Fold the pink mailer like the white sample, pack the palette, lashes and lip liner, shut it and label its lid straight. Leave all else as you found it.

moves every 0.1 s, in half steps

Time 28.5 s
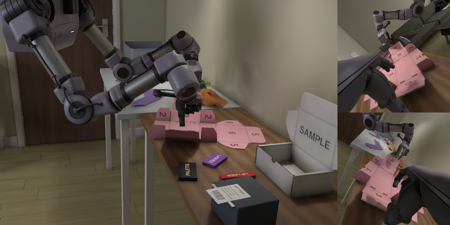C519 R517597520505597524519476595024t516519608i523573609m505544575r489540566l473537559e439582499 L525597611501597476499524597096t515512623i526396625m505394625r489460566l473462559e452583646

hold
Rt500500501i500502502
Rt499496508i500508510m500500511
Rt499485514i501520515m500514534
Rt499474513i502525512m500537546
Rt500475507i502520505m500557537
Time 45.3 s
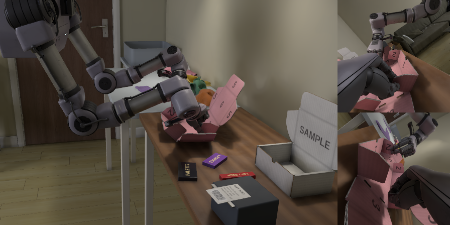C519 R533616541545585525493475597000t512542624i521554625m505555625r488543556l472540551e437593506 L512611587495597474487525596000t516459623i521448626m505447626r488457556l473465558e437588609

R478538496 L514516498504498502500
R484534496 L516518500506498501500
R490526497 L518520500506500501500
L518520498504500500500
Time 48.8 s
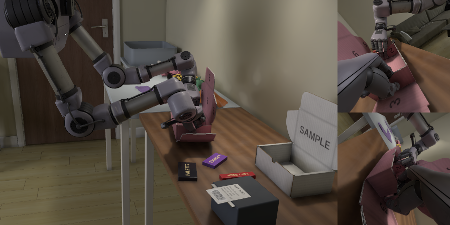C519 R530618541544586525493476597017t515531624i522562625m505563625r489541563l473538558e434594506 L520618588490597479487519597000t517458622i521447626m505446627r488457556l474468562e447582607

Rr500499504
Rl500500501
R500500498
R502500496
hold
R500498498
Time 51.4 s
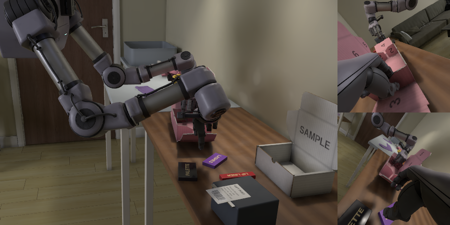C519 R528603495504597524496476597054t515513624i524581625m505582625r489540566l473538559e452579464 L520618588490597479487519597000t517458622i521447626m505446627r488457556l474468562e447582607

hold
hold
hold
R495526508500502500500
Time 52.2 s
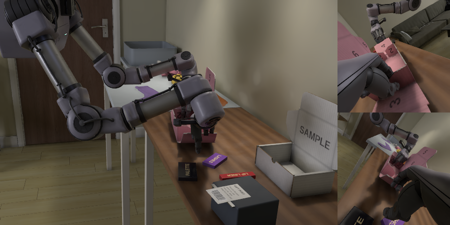C519 R527609501505596527498473596053t515513624i524581625m505580625r489540566l473538559e449582468 L520618587490597479487519597000t517458622i521447626m505446627r488457556l474468562e447582607

R494482552514500500500
R494478556512500501500
R494478558
R494480560m500502501
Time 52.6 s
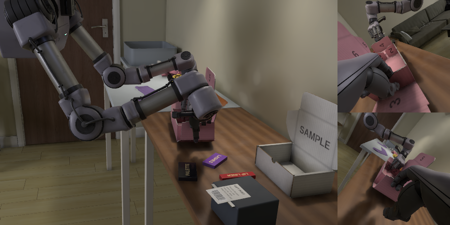C519 R525604514505594534499466594053t515513624i524581625m505581625r489540566l473538559e448585474 L520618587490597479487519597000t517458622i521447626m505446627r488457556l474468562e447582607

R494480560m500502501
R494484558496500500500
R494486556494500499500m500501500
R494488558492498499500
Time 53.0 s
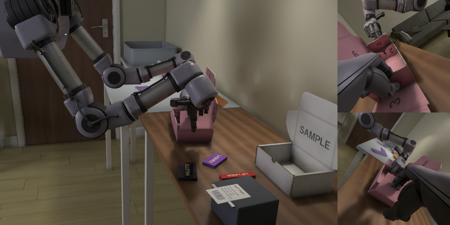C519 R524601526505595531498469595054t515512624i524581625m505583626r489540566l473538559e449587485 L520618587490597479487519597000t517458622i521447626m505446627r488457556l474468562e447582607

R494492554492500501500m500499499
R495500550490500501500
R495506544490500501500
R496514538490500499500
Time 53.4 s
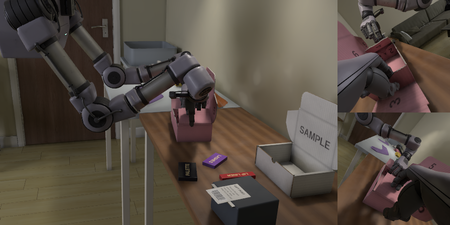C519 R523601537505597525499475597053t515512624i524581625m505581625r489540566l473538559e450587500 L520618587490597479487519597000t517458622i521447626m505446627r488457556l474468562e447582607

R496522534490500499500
R497528528490500501500i500502500
R498530520490500501500i500503500
R497520510492500499500
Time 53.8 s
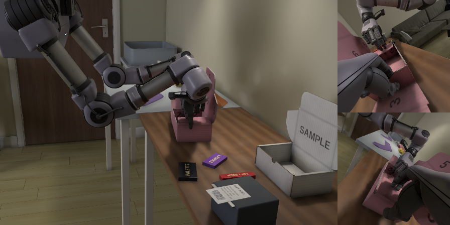C519 R523605542504598519499481598053t515512624i524581625m505581625r489540566l473538559e448587509 L520618588490597479487519597000t517458622i521447626m505446627r488457556l474468562e447582607

R498510504i500502500
hold
Ri500499500
Rm500501501
R498502500500498500500t500502500i500498500m500499501
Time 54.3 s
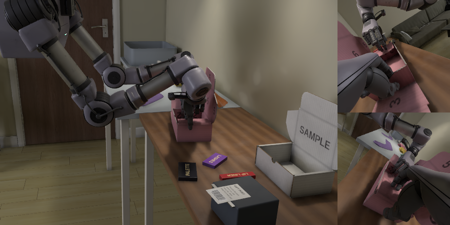C519 R523607542505598517498483598054t515512624i524582625m505581625r489540566l473538559e448587511 L520618587490597479487519597000t517458622i521447626m505446627r488457556l474468562e447582607

R500512504498496500500t500505500i500495500m500496501
R501524508496494500500t500505500m500495500
R499528508494496497500t500504500i500495500m500495500
R498522502495498493500t500504500i500495500m500498500
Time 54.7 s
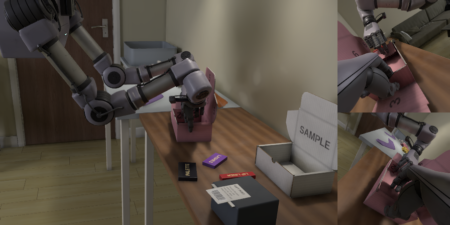C519 R523611544506599515495485599043t515517624i523576625m505576625r489540566l473538559e448586513 L520618588490597479487519597000t517458622i521447626m505446627r488457556l474468562e447582607

R496518496497500490500t500504500i500495500m500501500
R497516494499502490500t500504500i500501500
R497512494501502490500t500504500i500502500
R499510494501502492500t500504500i500502500
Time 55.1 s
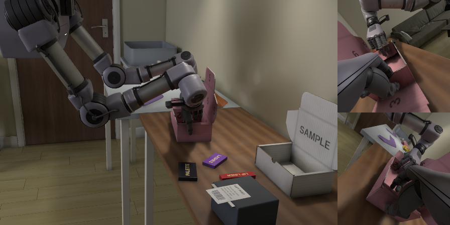C519 R523613543514598515495485599040t515522624i523576625m505577625r489540566l473538559e444588513 L520618587490597479487519597000t517458622i521447626m505446627r488457556l474468562e447582607

R499508494499502492500t500504500
R499506494499500492500t500504500
R497506494501500494500t500504500
R499506494t500504499i500497500m500498500
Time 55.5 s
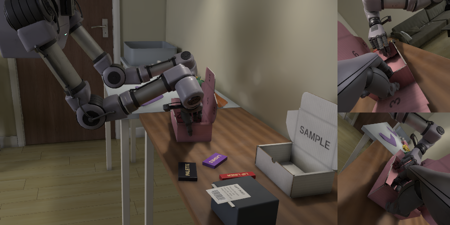C519 R523614542518597515495486599036t515525624i523576625m505577625r489540566l473538559e442590512 L520618588490597479487519597000t517458622i521447626m505446627r488457556l474468562e447582607

R498506496t501505499i500496500m500497500r500500498l500500499
R500506496i500495500m500496500l500500498
R498504496t501505499m500496499r500500497
R499502494t501506499i500495499m500496499l500500498
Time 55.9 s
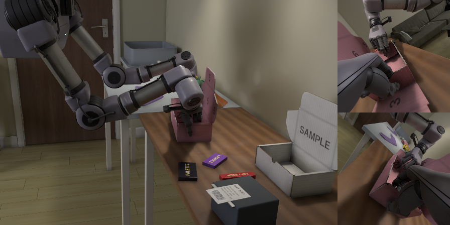C519 R523615541518597515495486599029t515529624i523573625m505573625r489540564l473538557e441590512 L520618587490597479487519597000t517458622i521447626m505446627r488457556l474468562e447582607

R499502494498502500500t500507498i500495499m500497499r500500498
R501502494498504500500t501507498i500494499m500497499l500501498
R500502496t501507498i500493499m500496499r500501498
Rt501507499m500495499
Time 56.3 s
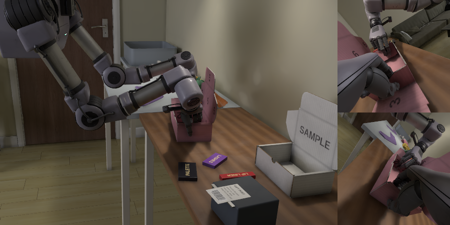C519 R523616540518597514496486599022t515533622i523570625m505570624r489541561l473539555e441590512 L520618588490597479487519597000t517458622i521447626m505446627r488457556l474468562e447582607

R498500498t501508498i500493498m500495499
Rt501509498i500493499m500495499r500500499l500500499
Rt501510497i500493499m500495499
Rt501511497i500493499m500495499r500500499
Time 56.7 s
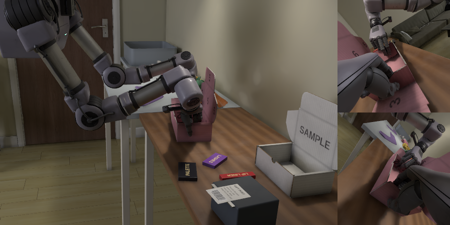C519 R523616540518597514496486599018t515534623i522568625m505568624r488541560l473539555e441590512 L520618588490597479487519597000t517458622i521447626m505446627r488457556l474468562e447582607

Rt501513496i499492498m500494498l500500499
Rt502514496i499491498m500493498r500500499
Rt502516495i499490498m500492498
Rt502517494i499490497m500492497r500501499l500501499
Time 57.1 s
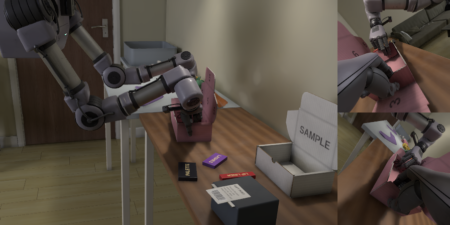C519 R523616540518597514496486599016t515535623i522567625m505567624r488541559l473539554e441590512 L520618587490597479487519597000t517458622i521447626m505446627r488457556l474468562e447582607

Rt502518494i499489497m500491497r500501499
Rt503519493i499488496m500490496
Rt503520492r500500499
Rt503521492i499487496m500490496r500500499l500500499
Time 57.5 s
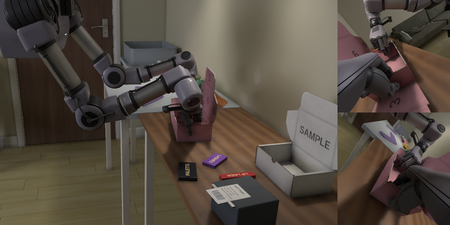C519 R523616540518597514496487599015t514535623i522566625m505566624r488542558l472540553e441590512 L520618587490597479487519597000t517458622i521447626m505446627r488457556l474468562e447582607

Rt503522491m500489496
Rt503523491i499487496r500500499
R500500500502500498500t504524490i499486496m500488495
R498500498510502497500
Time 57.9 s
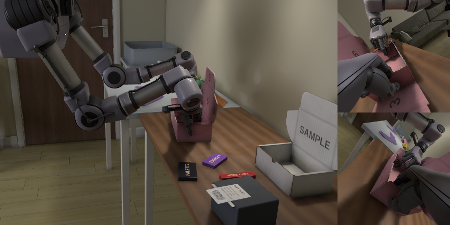C519 R523616540519597515496485599014t514536623i522565625m505565624r488542557l472539552e441590511 L520618587490597479487519597000t517458622i521447626m505446627r488457556l474468562e447582607

R499498494521502494500t504526489i499486495m500488495r500501499l500501499
R497498494525502491500
R497498494523502490500
R499498494523502494500t505524490i499485495m500486494r500500499
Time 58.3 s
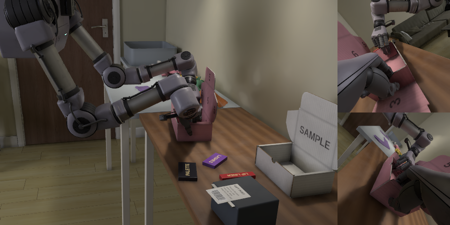C519 R523615540525592530497470595013t513538622i522565625m505566625r488543556l472540551e437593503 L520618587490597479487519597000t517458622i521447626m505446627r488457556l474468562e447582607

R499498492521502496500
R499500494514502498500
R498500496508500499500t505521491m500484492
R500502498497496506500
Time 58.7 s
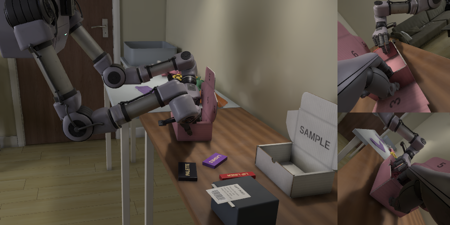C519 R523615539526589537497462593012t513539622i522566625m505567626r488543556l472540551e435594497 L520618588490597479487519597000t517458622i521447626m505446627r488457556l474468562e447582607

R502504500487494513500
R502504502482494518500
R502508502480496518500
R500512502478496516500
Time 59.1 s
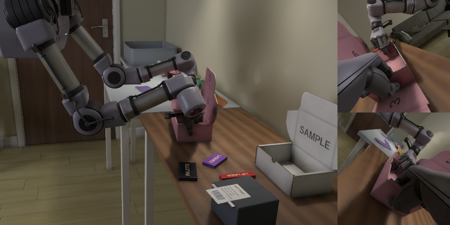C519 R523616539514596525497475597011t514539622i522564625m505565624r488543555l472540551e442591503 L520618587490597479487519597000t517458622i521447626m505446627r488457556l474468562e447582607

R498518504478496516500
R496524502482498514500
R496528502484500514500t504524489i499489496m500490496
hold
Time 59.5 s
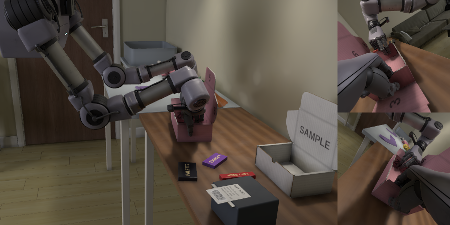C519 R523616539509599513496487599005t514539622i522558623m505560623r488543554l472540551e445588510 L520618587490597479487519597000t517458622i521447626m505446627r488457556l474468562e447582607

R494528499495500510500m500493497
Rm500495497
hold
Rt505523489
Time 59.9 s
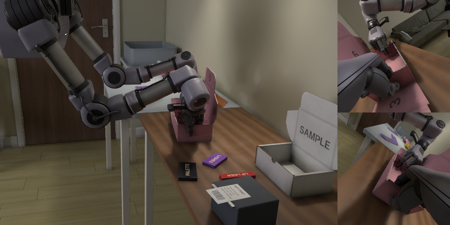C519 R523616539509599512495488599004t513540622i521558623m505559623r488543555l472540551e445588510 L520618587490597479487519597000t517458622i521447626m505446627r488457556l474468562e447582607

hold
hold
R494530501t504520491i500495498m500496498
R494532501t504515494i500497499m500498499
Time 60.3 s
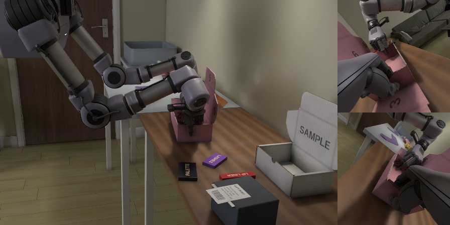C519 R523616539509599512495488599004t513540622i522559623m505560623r488543555l472540551e445588510 L520618587490597479487519597000t517458622i521447626m505446627r488457556l474468562e447582607

R494532501t503512495i500499499m500499499
Rt503509497i500500499m500500499
Rt503508498i500501500m500501500
Rt503507498
Rt503506499i500501501m500501501
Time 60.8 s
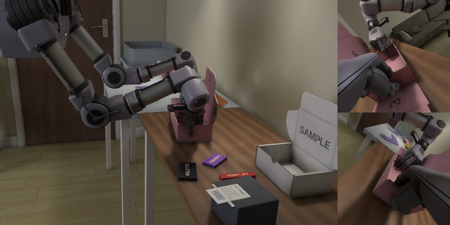C519 R523617539509599513495488599007t514539622i522560623m505561623r488543555l472540551e445588510 L520618587490597479487519597000t517458622i521447626m505446627r488457556l474468562e447582607

hold
Rt502506498i500501500m500501500
Rt502506498m500501500
hold
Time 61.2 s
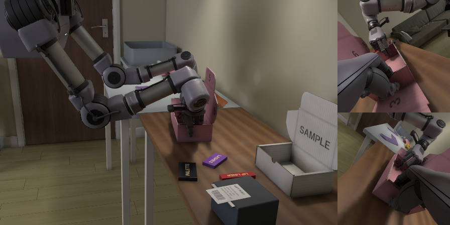C519 R523617539509599513495488599009t514538622i522561624m505562623r488543554l472540551e445588510 L520618587490597479487519597000t517458622i521447626m505446627r488457556l474468562e447582607

hold
Rm500501500
Rt502506498
hold
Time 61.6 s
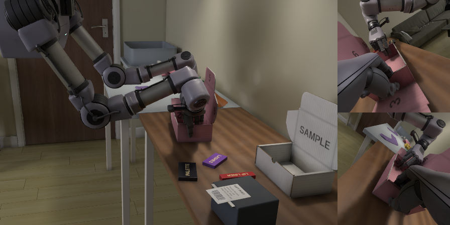C519 R523617539509599513495488599010t514538622i522561624m505563623r488543554l472540551e445588510 L520618587490597479487519597000t517458622i521447626m505446627r488457556l474468562e447582607

hold
hold
Ri500501500
Rt502505499 Lt502483493i499509497m500510495l500500501
R494524499t502501500i500502501m500501501r500498503l500499502 Lt500496499i500502500m500502499
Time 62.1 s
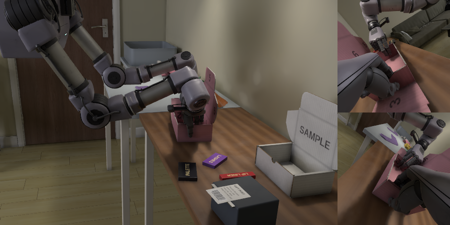C519 R523617539509599513495488599010t514537622i522562624m505564623r488543554l472540551e445588510 L520618587490597479487519597000t517458622i521447626m505446627r488457556l474468562e447582607

R494520499t501495501i500502501r500499506l500499504 Lt500501500i500499500m500499500l500499500
R494516499t501492502i500503502m500502502r500497508l501497506 Ll500500501
R494512499t500491502i500502501r500498508l501498506 Lt500501499m500500499l500500501
R492508499t500494501r500499508 Lt500501500i500499500m500500499
